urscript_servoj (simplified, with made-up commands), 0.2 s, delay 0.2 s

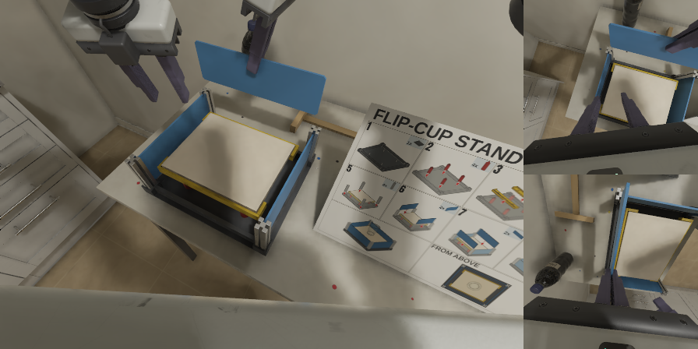R joints 108 -1 -108 44 -58 75 -24, 610 44 1051, 12 27 -96, -91 41 0, 3. L joints 117 45 -106 107 -86 79 -119, 507 201 1049, 29 0 -96, 0 -100 0, 50. Torso joints 375. Base. Head 3 56. Camera 141 4 1332, 56 3 -83, 5 -100 0
right: servoj([1.8784, -0.0178, -1.8785, 0.7765, -1.0148, 1.3083, -0.4166])
right: rq_move(249)
left: servoj([2.0443, 0.7899, -1.8533, 1.8704, -1.4994, 1.3846, -2.0850])
left: rq_move(156)
set_torso([0.375])
set_base([0.000, 0.000, 0.0000])
set_head([0.0520, 0.9787])

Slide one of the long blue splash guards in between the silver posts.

right: servoj([1.8637, -0.0157, -1.8836, 0.7851, -1.0240, 1.2859, -0.4126])
right: rq_move(255)
left: servoj([2.0440, 0.7910, -1.8530, 1.8707, -1.4991, 1.3838, -2.0858])
set_base([0.000, 0.000, 0.0001])
set_head([0.0514, 0.9775])
